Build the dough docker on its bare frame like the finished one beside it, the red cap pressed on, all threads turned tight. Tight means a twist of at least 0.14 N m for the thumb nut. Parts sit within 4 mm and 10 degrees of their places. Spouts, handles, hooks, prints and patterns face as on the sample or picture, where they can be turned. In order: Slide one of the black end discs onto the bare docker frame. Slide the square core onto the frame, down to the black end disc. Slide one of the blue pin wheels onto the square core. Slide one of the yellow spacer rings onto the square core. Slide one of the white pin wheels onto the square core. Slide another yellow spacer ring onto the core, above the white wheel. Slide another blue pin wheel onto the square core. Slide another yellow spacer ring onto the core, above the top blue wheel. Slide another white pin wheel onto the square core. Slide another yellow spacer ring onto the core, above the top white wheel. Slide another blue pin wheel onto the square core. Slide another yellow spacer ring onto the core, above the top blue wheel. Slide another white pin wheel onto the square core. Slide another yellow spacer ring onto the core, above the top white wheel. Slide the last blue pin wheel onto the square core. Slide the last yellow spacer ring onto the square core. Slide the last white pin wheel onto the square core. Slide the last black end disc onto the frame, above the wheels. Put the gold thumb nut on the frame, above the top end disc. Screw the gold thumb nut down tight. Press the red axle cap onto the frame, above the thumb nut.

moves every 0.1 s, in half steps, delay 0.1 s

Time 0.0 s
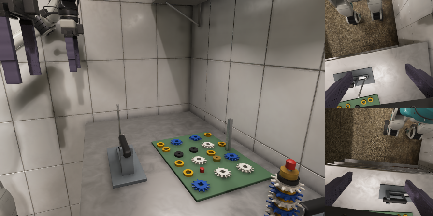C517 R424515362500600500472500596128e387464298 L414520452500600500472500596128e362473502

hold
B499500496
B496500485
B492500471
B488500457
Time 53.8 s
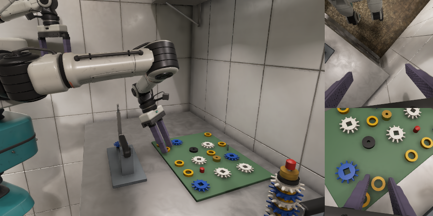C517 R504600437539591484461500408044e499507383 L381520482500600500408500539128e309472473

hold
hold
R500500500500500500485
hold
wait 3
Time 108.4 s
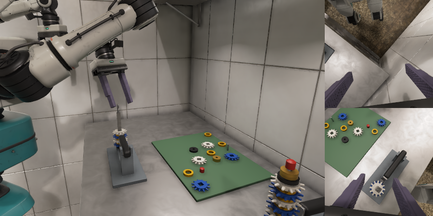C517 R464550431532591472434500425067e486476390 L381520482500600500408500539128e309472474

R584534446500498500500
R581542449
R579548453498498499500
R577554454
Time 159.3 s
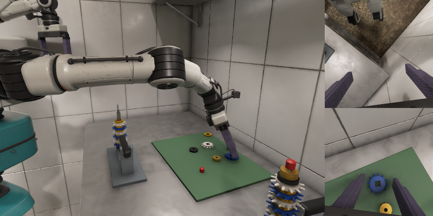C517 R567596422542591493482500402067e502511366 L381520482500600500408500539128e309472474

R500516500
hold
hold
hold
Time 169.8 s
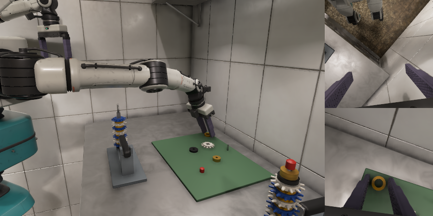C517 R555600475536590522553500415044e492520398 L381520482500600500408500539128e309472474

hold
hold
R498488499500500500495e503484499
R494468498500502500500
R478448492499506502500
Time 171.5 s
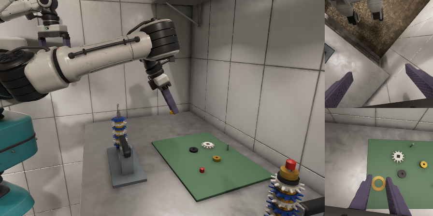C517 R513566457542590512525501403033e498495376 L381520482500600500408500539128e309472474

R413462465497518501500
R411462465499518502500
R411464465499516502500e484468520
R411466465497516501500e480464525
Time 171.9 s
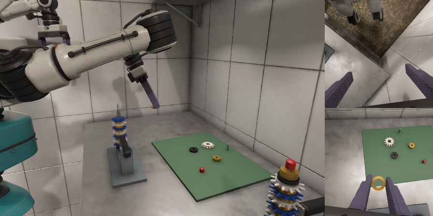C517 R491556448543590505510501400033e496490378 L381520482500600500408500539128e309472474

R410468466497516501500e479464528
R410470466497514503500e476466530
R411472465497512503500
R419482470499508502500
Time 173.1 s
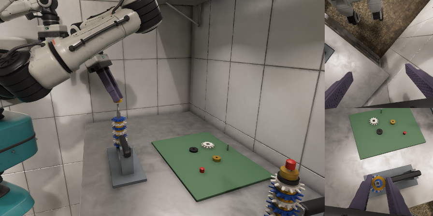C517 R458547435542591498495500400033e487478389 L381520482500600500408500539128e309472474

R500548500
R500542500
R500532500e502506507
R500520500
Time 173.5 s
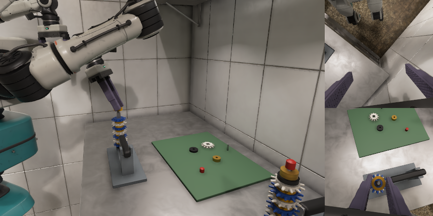C517 R458556435542591498495500400033e488482391 L381520482500600500408500539128e309472474

R500510500
hold
hold
hold
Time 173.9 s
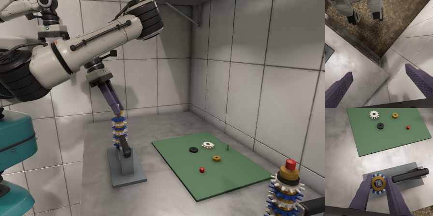C517 R458559435542591498495500400033e488482392 L381520482500600500408500539128e309472474

R500508500
R500516500
R500518500
R500516500
hold
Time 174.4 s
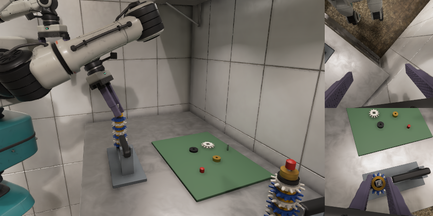C517 R458562435542591498495500400033e488483393 L381520482500600500408500539128e309472474

hold
R500500500
hold
R500500500500500500534
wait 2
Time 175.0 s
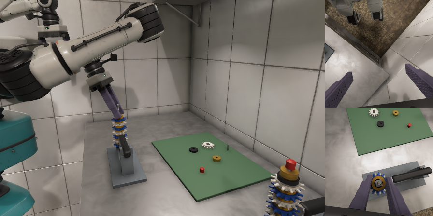C517 R458563435542591498495500400033e489484393 L381520482500600500408500539128e309472474

hold
hold
hold
R500496500
R500476500
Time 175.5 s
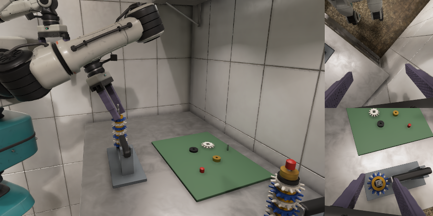C517 R458563435542591498495500400067e489484393 L381520482500600500408500539128e309472474

R504454500
R526440503500504500500
R554438505500506500500
R580462508500506500500
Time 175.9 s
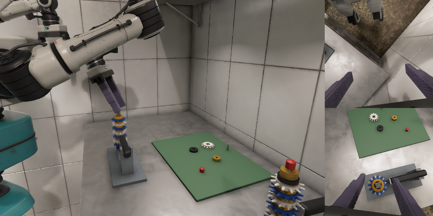C517 R461554436542591498494500400067e489481389 L381520482500600500408500539128e309472474

R596492510500506500500e522518453
R602514512499508497500e521524461
R602524512501508498500e518528468
R600532512501508498500
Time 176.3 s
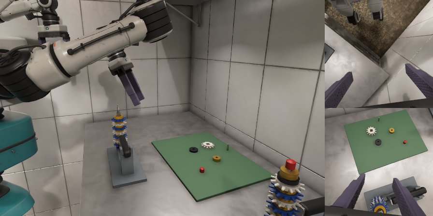C517 R481550438541591495488500401067e494485379 L381520482500600500408500539128e309472474

R598536511501508498500
R596542510501508498500
R596544512501508498500
R594548512501510498500
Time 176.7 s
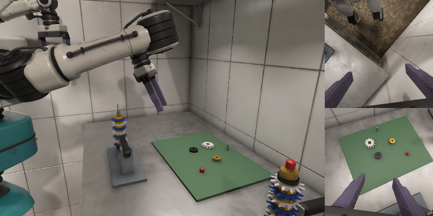C517 R502558440541591492482499402067e498492374 L381520482500600500408500539128e309472474

R594550512501510498500e504518508
R591552513501508498500e501516513
R589554512501506498500e501522520
R588558511501506498500e500526523
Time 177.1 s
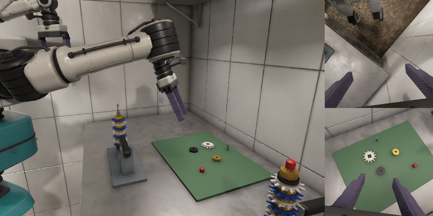C517 R523569443540591488474499403067e499496376 L381520482500600500408500539128e309472474

R585562512501506496500e498528529
R579566512503506497500e497532537
R570568511503504499500e495538541
R550562508501502498500e494534534
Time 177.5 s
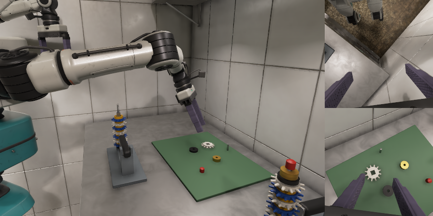C517 R542582445540591486469499405067e498503383 L381520482500600500408500539128e309472474

R529550509e495528526
R511528506e497512514
Re499500502
R499500502
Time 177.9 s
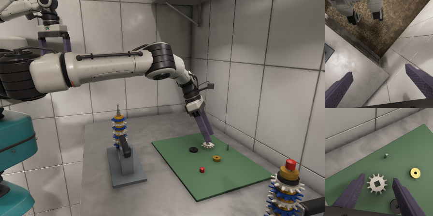C517 R550593446540591486468499405067e497508389 L381520482500600500408500539128e309472474

hold
R500504500
R499518502
R499534502
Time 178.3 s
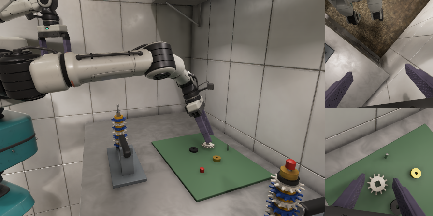C517 R550593446540591486468500405067e497508388 L381520482500600500408500539128e309472474

R499536502
R500528500
R500516500
hold
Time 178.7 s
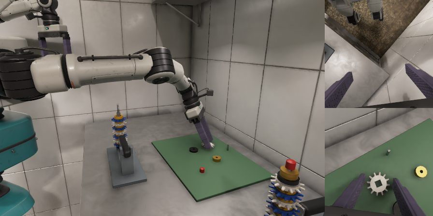C517 R550600446540591486468500405067e496512390 L381520482500600500408500539128e309472474

hold
hold
R500500500500500500485
hold
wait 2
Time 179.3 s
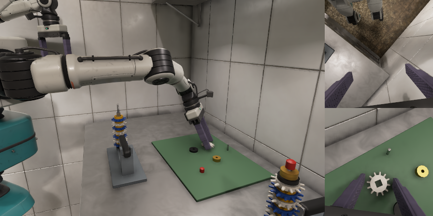C517 R550600446540591486468500405061e496512390 L381520482500600500408500539128e309472474

hold
hold
R498486499
R496466499
R485442499
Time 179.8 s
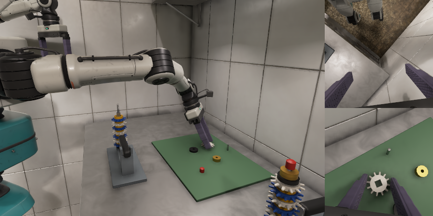C517 R549599446540590486468500405056e496512390 L381520482500600500408500539128e309472474

R465426496500498500500
R447420493499496502500
R433426492e504458467
R424434491499498502500e501460468
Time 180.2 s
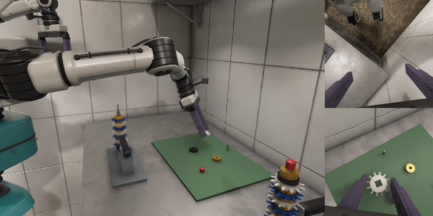C517 R544586446541590488470501405056e498504383 L381520482500600500408500539128e309472474

R419440489497496501500
R415444488497496501500
R412448489
R410452490499498502500
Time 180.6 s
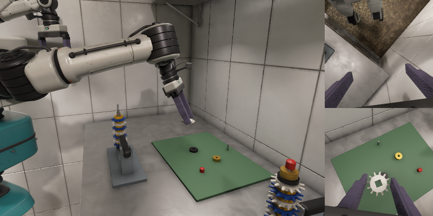C517 R525570443541591489473500404056e499497376 L381520482500600500408500539128e309472474

R408456489499496502500e494476500
R408458489497496501500e492472505
R406458488497496501500e489472511
R405460490499496502500e487472517
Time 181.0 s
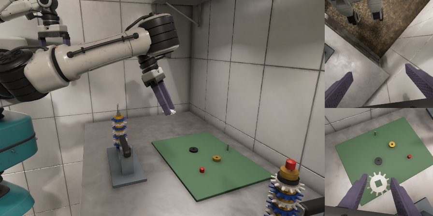C517 R505560441542590490476501403056e498492375 L381520482500600500408500539128e309472474

R404464490499496502500e485472522
R402468489e481470529
R402468489497498501500
R401472491499496502500e470456536
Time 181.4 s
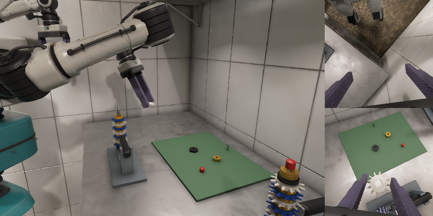C517 R487552438542590492479501402056e494486379 L381520482500600500408500539128e309472474

R402476489e461446535
R414486489499498502500e463458535
R434500493e473478533
R459508495
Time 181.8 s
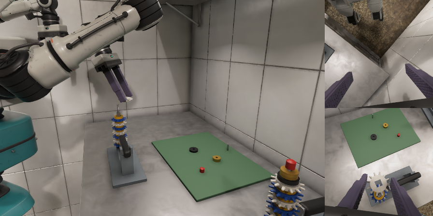C517 R464546436543590493481501402056e487476387 L381520482500600500408500539128e309472474

R484506498
hold
hold
R500520500
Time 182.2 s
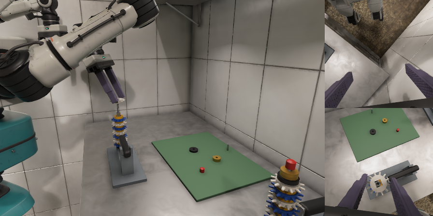C517 R458547435542591492481500402056e485475390 L381520482500600500408500539128e309472474

R500542500
R500548500
R500542500
R499530502
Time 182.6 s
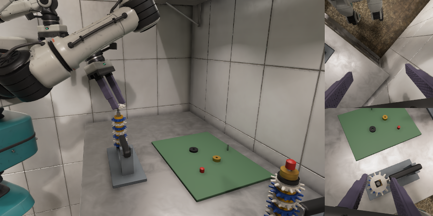C517 R458553435542591492481500402056e486478392 L381520482500600500408500539128e309472474

R500520500
R500510500
hold
hold
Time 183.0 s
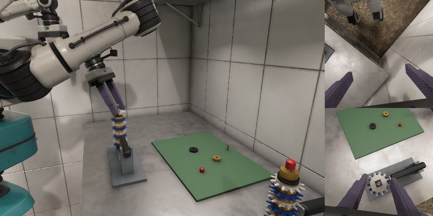C517 R458559435542591492481500402056e486480393 L381520482500600500408500539128e309472474

R500508500
R500514500
R500510500
hold
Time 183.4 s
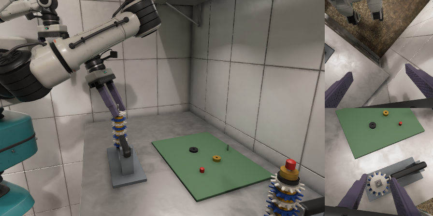C517 R458561435541591492481500402056e487481394 L381520482500600500408500539128e309472474

hold
R500500500500500500511
hold
hold
hold
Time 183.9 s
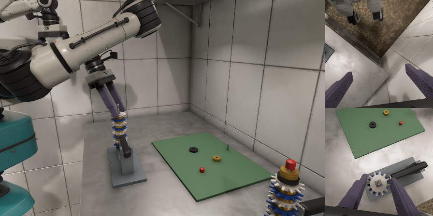C517 R458561435542591492481500402060e487481394 L381520482500600500408500539128e309472474

hold
hold
R502478501e495484492
R508454501
R537448499
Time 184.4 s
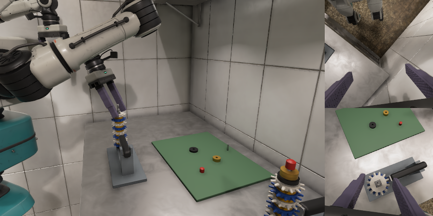C517 R459559435542591492481500402067e486479393 L381520482500600500408500539128e309472474

R570456501500498500500
R594476501
R600496501
R600510501e525528450
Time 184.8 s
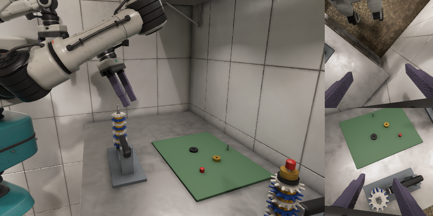C517 R472550435541591493482500402067e491480382 L381520482500600500408500539128e309472474

R600520501498498499500e521526455
R599526503e519528460
R597532502501498498500
R596540501
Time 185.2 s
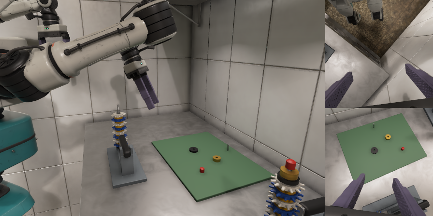C517 R494554436540591492483499401067e496487372 L381520482500600500408500539128e309472474

R592546500501498498500
R587554502
R582560503501498498500
R576568503501496498500
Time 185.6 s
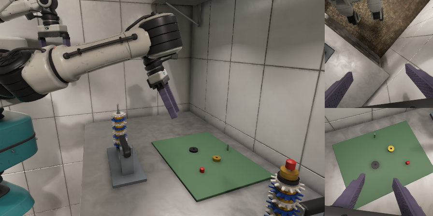C517 R515564436541591493484499401067e499494367 L381520482500600500408500539128e309472474

R568576502
R554584503e507542505
R539588504e506544507
R523576502e504534508
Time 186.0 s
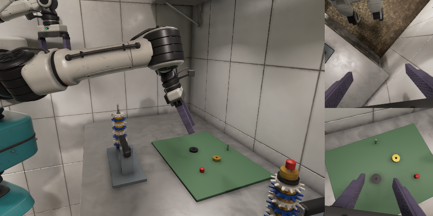C517 R530580436541591493485499401067e501502367 L381520482500600500408500539128e309472474

R507554503e501518509
R499528502
hold
hold
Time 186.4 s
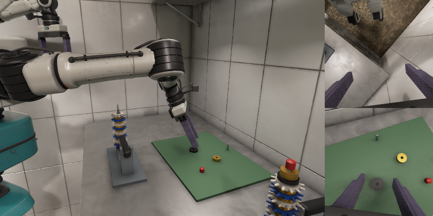C517 R533592436542591493485500401067e501507370 L381520482500600500408500539128e309472474

hold
R499518502500500500479
R499534502
R499536502
